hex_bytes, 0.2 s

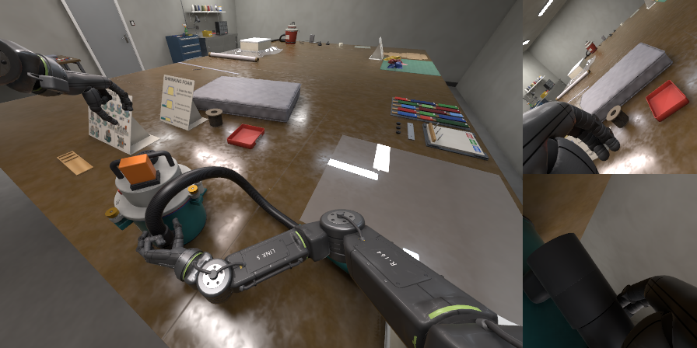R -252 402 226, -45 -14 88, -89 18 -42, 58, tips 12 4 104, 20 74 105, 5 74 105, -8 32 53, -18 33 50. L -344 181 410, 5 97 25, -20 26 -94, 38, tips 12 -14 104, 20 -65 105, 5 -65 106, -8 -34 55, -18 -33 50. Base. Head 0 43. Camera 569, 0 68 73, 100 0 0

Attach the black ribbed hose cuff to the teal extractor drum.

7D77F972980080080047F8008008008008008008008008007F680E81F8008008007F77CD759800800800853800800800800800800800800800800800800800800800800800800800800
